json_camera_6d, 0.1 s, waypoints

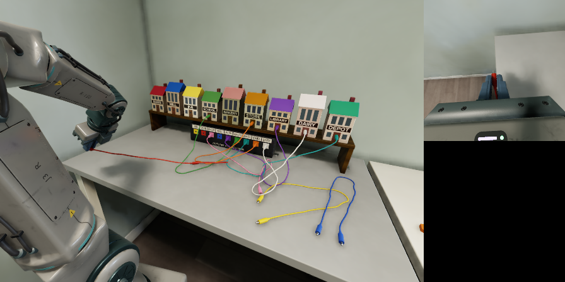R -411 16 636, -61 55 57, 42 -39 82, 10. Base. Camera 430, 1 -90 -43
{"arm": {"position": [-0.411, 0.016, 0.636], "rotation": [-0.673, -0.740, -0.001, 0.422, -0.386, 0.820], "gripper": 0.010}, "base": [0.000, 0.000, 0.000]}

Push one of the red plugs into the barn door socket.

{"arm": {"position": [-0.437, 0.011, 0.628], "rotation": [-0.625, -0.780, -0.032, 0.436, -0.383, 0.814], "gripper": 0.000}, "base": [0.000, 0.000, 0.000]}
